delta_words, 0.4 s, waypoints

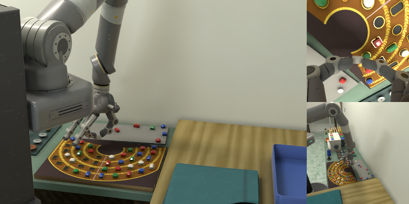R -191 832 1711, -8 99 -6, -76 -10 -64, 17, tips 0 -23 158, 30 117 162, 0 18 160, -30 118 162. Base. Camera 892, 1 37 93, 100 -2 0

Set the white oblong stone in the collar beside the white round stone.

R left 82 up 6 near 57 ccw 28 close 3t500501500i500500500m500499499r500500500 B500500500
